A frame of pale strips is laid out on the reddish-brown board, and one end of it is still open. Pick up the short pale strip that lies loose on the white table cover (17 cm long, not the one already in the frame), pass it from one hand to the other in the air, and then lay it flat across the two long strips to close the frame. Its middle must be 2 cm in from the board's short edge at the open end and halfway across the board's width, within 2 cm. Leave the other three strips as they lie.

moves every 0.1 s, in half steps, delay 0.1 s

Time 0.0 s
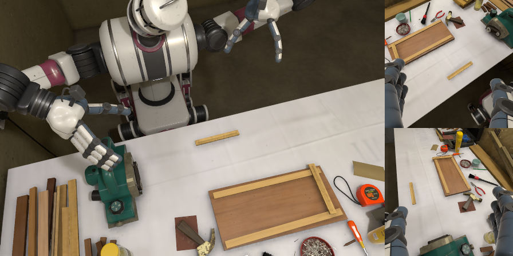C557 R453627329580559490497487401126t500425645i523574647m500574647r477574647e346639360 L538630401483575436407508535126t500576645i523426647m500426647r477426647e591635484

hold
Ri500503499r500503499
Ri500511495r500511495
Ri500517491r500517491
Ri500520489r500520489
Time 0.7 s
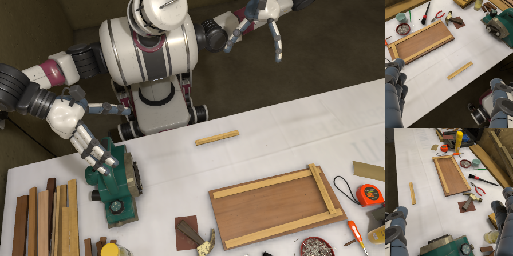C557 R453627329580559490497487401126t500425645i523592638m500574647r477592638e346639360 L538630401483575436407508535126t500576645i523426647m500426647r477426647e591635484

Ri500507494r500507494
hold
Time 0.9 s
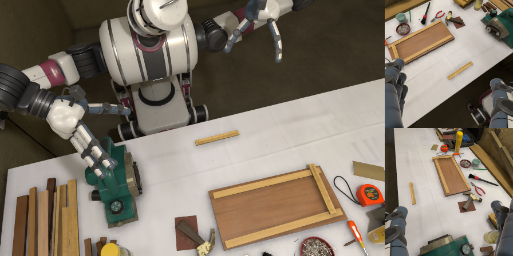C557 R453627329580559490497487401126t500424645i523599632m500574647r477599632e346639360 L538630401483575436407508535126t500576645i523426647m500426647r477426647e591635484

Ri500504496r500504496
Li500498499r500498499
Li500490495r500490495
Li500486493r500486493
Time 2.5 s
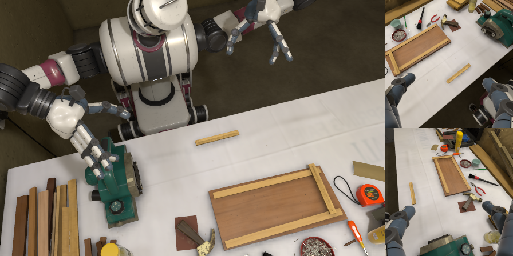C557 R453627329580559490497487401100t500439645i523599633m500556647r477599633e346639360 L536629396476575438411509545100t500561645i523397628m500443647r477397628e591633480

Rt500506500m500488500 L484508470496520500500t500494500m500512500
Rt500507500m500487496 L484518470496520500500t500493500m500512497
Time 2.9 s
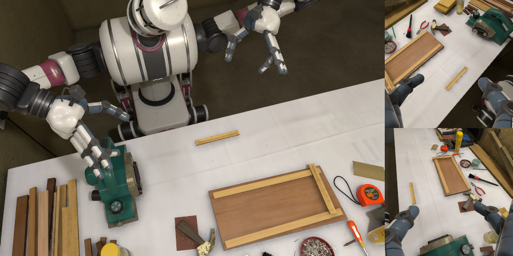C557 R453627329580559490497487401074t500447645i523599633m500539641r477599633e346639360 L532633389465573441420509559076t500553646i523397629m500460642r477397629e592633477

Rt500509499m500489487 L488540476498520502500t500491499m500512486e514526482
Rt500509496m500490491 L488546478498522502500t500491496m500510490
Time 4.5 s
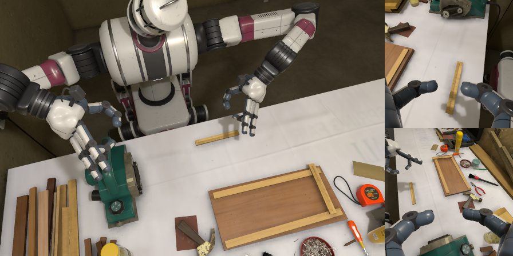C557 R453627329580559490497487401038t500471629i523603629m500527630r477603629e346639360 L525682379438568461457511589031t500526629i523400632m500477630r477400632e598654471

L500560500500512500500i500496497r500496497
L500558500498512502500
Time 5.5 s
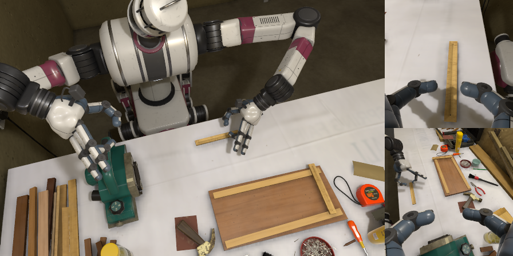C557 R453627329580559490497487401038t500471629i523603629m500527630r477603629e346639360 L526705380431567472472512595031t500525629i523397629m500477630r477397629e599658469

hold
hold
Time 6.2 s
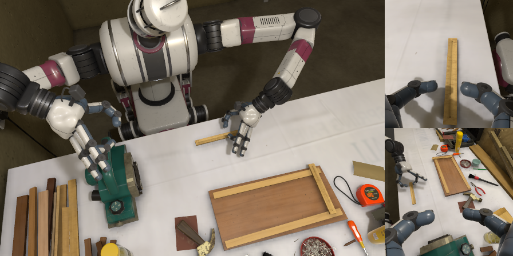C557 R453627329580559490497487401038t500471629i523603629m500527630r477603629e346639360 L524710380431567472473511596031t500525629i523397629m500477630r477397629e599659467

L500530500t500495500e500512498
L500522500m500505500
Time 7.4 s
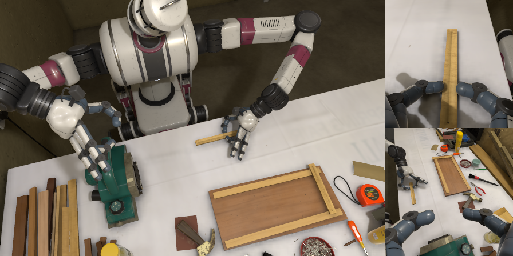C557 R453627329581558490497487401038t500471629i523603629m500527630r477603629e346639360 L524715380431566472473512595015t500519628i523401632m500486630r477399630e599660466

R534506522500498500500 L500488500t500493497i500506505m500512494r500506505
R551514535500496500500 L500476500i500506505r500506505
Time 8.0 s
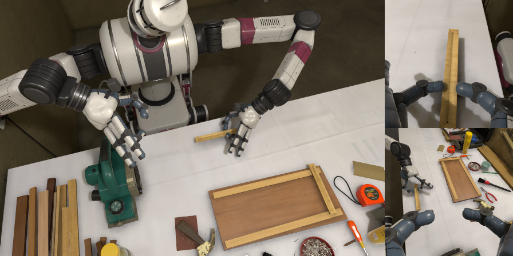C557 R471635342580559494501488401038t500471629i523603629m500527630r477603629e354636355 L525708380431567472473512596015t500519629i523411639m500486631r477409638e599659467

R569560551 L506462494502504502500i500506504r500505503
R567564549500496498500 L508454490502504500500i500503502r500503502
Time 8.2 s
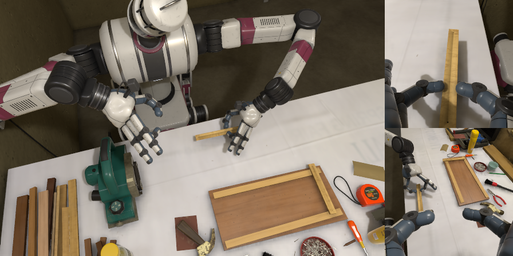C557 R479641347580559495502489401038t500471629i523603629m500527630r477603629e358636353 L525703379430566474475511596015t500519629i523414642m500486631r477412640e599658467

R563566547500494498500 L510452490504506500500
R561568543502496500500 L516452486504506500500
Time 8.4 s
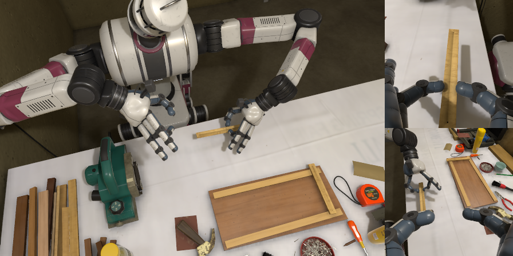C557 R486649352581559496504488401038t500471629i523603629m500527630r477603629e362636351 L526698378429567476477510597015t500519629i523416642m500486631r477413641e599657465

R563570543502496500500 L520454482504506500500
R563572541 L524458476506508500500
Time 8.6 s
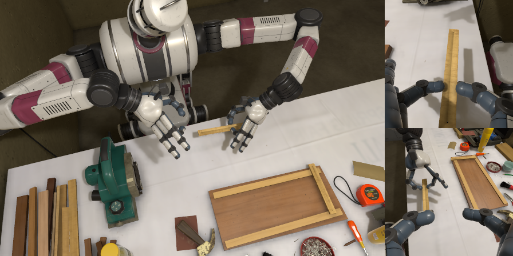C557 R493656357581559498505489401038t500471629i523603629m500527630r477603629e368636348 L528693376429567479479508597015t500519629i523415642m500486631r477413641e599655463

R563574537500496500500 L526466474506510500500
R563574535500496500500 L526474474506508500500
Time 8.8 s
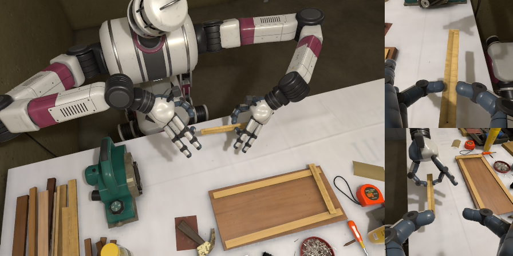C557 R499664361581559499507489401038t500471629i523603629m500527630r477603629e375637346 L531689373428568483482506598015t500519629i523415642m500486631r477414641e599652459

R562574533502496500500 L526484476506508500500
R558564525502496500500 L520492480504506500500
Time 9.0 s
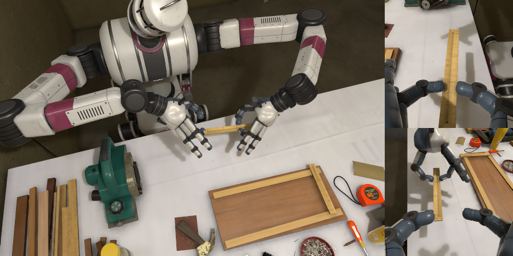C557 R506672365580559501509490401038t500471629i523603629m500527630r477603629e383639344 L534687371428568487485504599015t500519629i523415642m500486631r477414641e598650455

R552554515 L512498486502504500500
R538538509500498500500 L506500494
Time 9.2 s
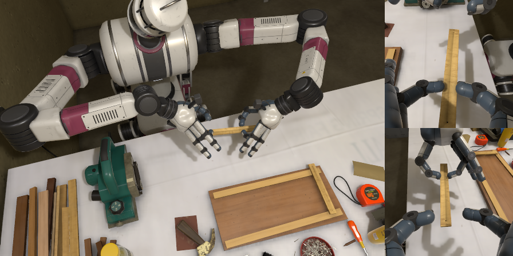C557 R512678367580560502510491401038t500471629i523603629m500527630r477603629e390641342 L536687369428568489487503599015t500519629i523415642m500486631r477414641e598649453

R526524504e530520494
R514512500e516516496
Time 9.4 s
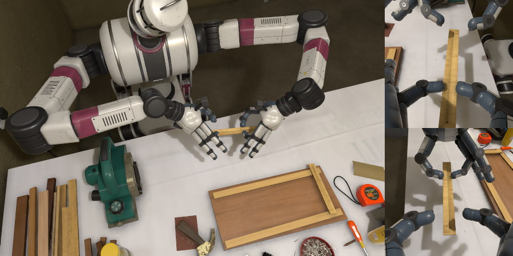C557 R515681368580560503511491401038t500471629i523603629m500527630r477603629e393643341 L536687369428568489487503599015t500519629i523415642m500486631r477414641e598649453

L500500500
hold
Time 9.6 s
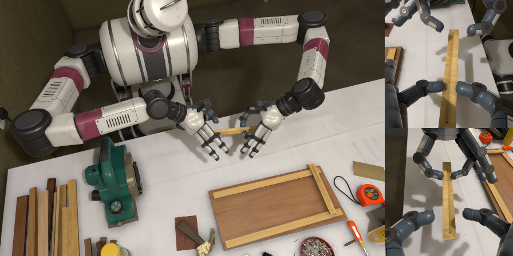C557 R516681367580560503510491401038t500471629i523603629m500527630r477603629e394644341 L536687369428568489487503599015t500519629i523415642m500486631r477414641e598649453

hold
R508512500500500498500t500504500m500497500
R518524500t500503499i500499501m500496499r500499501
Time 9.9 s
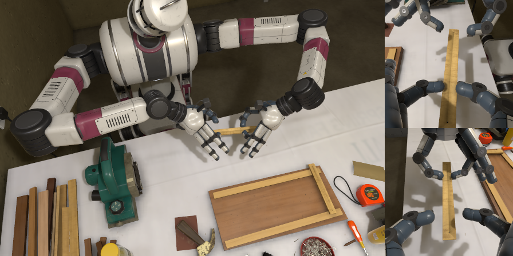C557 R516682367580559503510490401038t500471629i523603629m500527630r477603629e394645341 L536687369428568489487503599015t500519629i523415642m500486631r477414641e598649453

R520528500498500498500t500503500i500500499m500497500r500500499
R516526500t500502499i500499501m500497499r500499501
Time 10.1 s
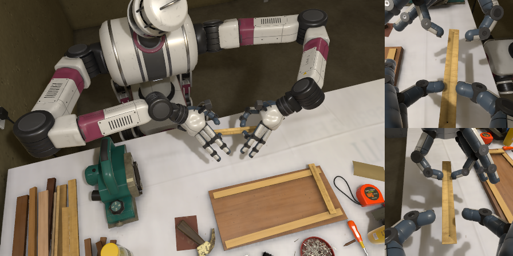C557 R519685367581559503510490401033t500473629i523602630m500524630r477602630e396647340 L536687369428568489487503599015t500519629i523415642m500486631r477414641e598649453

R508520500498500498500t500505498i500495504m500493497r500495504
R502514500t500503500i500501499m500496500r500501499
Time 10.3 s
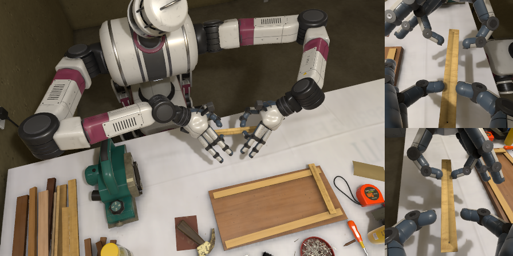C557 R520688367581558502511489401030t500475628i523602630m500522629r477602630e398649340 L536687369428568489487503599015t500519629i523415642m500486631r477414641e598649453

Rt500503500i500501499m500496501r500501499
R500502500t500503501m500498502
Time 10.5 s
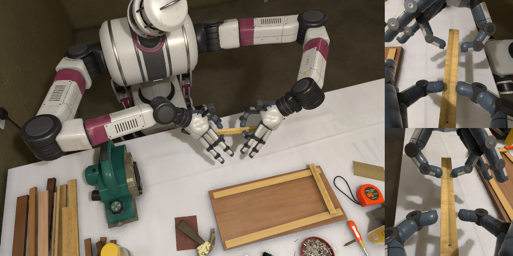C557 R520689367581558502510489401025t500476628i523600631m500519629r477600631e398649340 L536687369428568489487503599015t500519629i523415642m500486631r477414641e598649453

Rt500503501m500496501
Rt500504500m500496500
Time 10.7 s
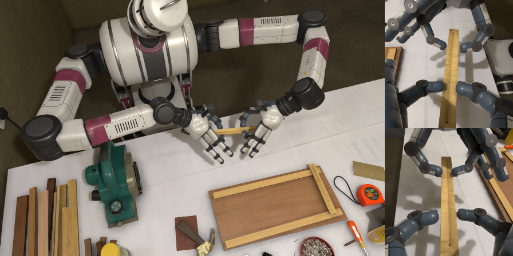C557 R520689367581558502510489401023t500478629i523602629m500518630r477602629e398649340 L536687369428568489487503599015t500519629i523415642m500486631r477414641e598649453

Rt500504500m500495500
Rt500504500m500500501
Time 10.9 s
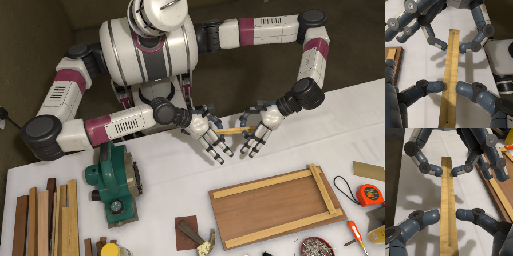C557 R520689367581558502510489401019t500479629i523602629m500516631r477602629e398649340 L536687369428568489487503599015t500519629i523415642m500486631r477414641e598649453

Rt500502499i500499501m500496498r500499501
Rt500505496i500495504m500490494r500495504
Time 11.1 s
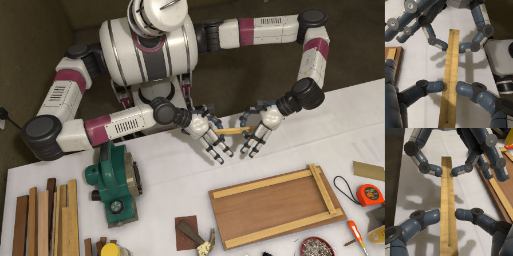C557 R520689367581558502510489401018t500480630i523602629m500516631r477602629e398649340 L536687369428568489487503599015t500519629i523415642m500486631r477414641e598649453

Rt500508494i500494505m500484490r500494505
Rt500508495i500494505m500485492r500494505
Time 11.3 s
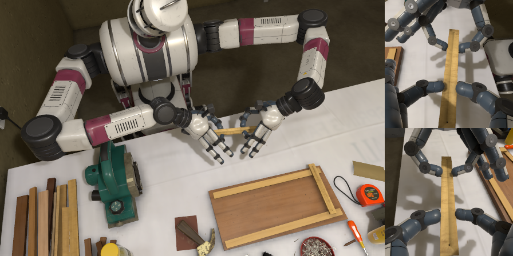C557 R520689367581558502510489401016t500481628i523599632m500515630r477599632e398649340 L536687369428568489487503599015t500519629i523415642m500486631r477414641e598649453

Rt500509496i500494505m500485493r500494505 Lt500498499i500499499m500504497
Ri500494505r500494505 Lt500499499i500499500m500502499
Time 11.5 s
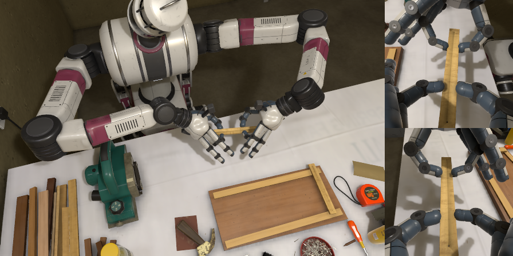C557 R520689367581558502510489401016t500481628i523597634m500515630r477597634e398649340 L536687369428568489487503599015t500519629i523415642m500486631r477414641e598649453

Ri500493505r500493505 Lt500501500i500500501m500499500
Ri500493504m500485492r500493504 Lt500502500m500497500
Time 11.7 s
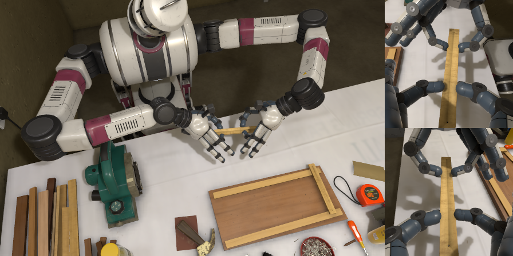C557 R520689367581558502510489401016t500481629i523593637m500514630r477593637e398649340 L536687369428568489487503599015t500519629i523414642m500487631r477414641e598649453

Ri500493504r500493504 Lt500504500m500496500
Ri500493504r500493504 Lm500496500
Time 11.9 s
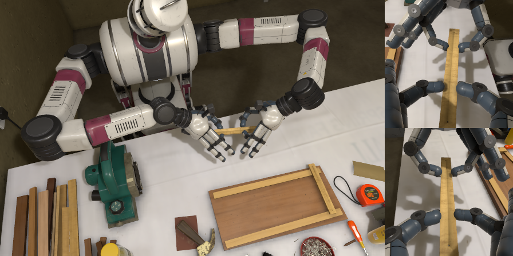C557 R520689367581558502510489401015t500481629i523588640m500514630r477588640e398649340 L536687369428568489487503599018t500520629i523415643m500485631r477414641e598649453

Ri500493504r500493504 Lt500502500i500498498m500496500r500498499
Lt500499500i500493495r500491494
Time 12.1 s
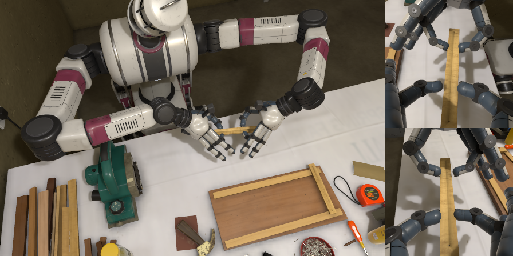C557 R520689367581558502510489401015t500481629i523584642m500514630r477584642e398649340 L536687369428568489487503599022t500522629i523415643m500482631r477413641e598649453

L500498500t500501500i500491494m500496500r500488491
Ri500497501r500497501 L502484502t500510501i500488492m500488500r500490492
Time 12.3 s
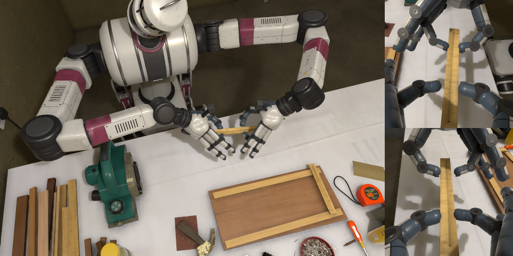C557 R520689367581558502510489401015t500481629i523582644m500514630r477582644e398649340 L536687369428568489487503599023t500522629i523412640m500481631r477409639e598649453

L508468506t500511500i500488491r500493494
R500500496500502504500 L516452516r500494495
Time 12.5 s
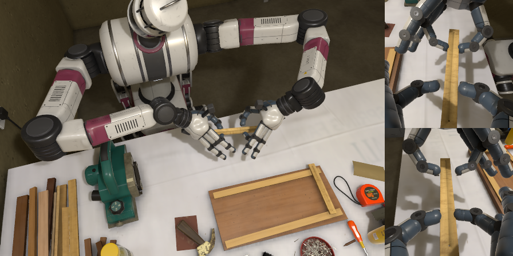C557 R520689367581558502510489401015t500481629i523580644m500514630r477580644e398649340 L536684369428568489487503599032t500525629i523405636m500476631r477405636e598649453

R500500490500506508500i500498501r500498501 L526446524i500495495r500494495
R500498482500512514500 L541446535i500497497r500494495
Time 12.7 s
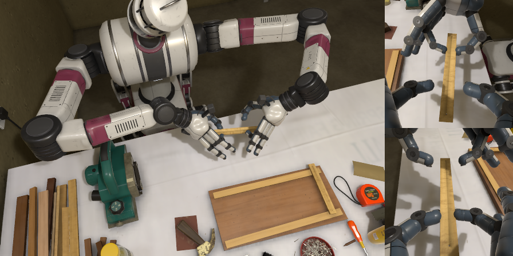C557 R520689367580560501509489401015t500481629i523579644m500514630r477579644e398648340 L538679371428568488487503599043t500531629i523400632m500470631r477403634e598648456

R500498476500516518500 L551454543i500497497
R500498466502522522500 L551468545r500496496
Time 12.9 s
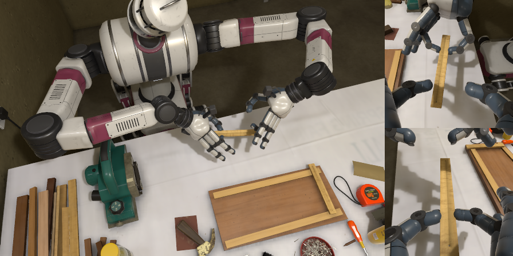C557 R520689364577564497505490401015t500481629i523578645m500514630r477578645e400644341 L543673375428568488487503599045t500532629i523401632m500470631r477400632e598650460

R499498454502528524500 L545480539r500498498
R497496446502532520500 L532490530
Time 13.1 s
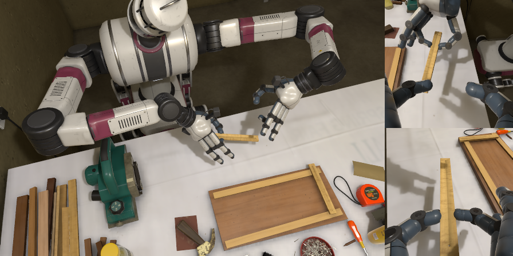C557 R519689360571570491497491400015t500481629i523578645m500514630r477578645e403640342 L548670380428568488486503599046t500533629i523400632m500469631r477399630e598652464

R497496442502536514500 L522496520i500496496r500497497
R495500440502538508500 L510500510
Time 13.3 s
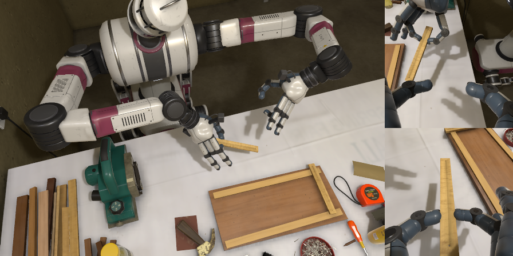C557 R519688354564575484485492401015t500481629i523577645m500514630r477577645e406637343 L552669383428568488487503599046t500533629i523400632m500469631r477400631e598653466

R495500438500538504500
R497502438498540500500 L500500500
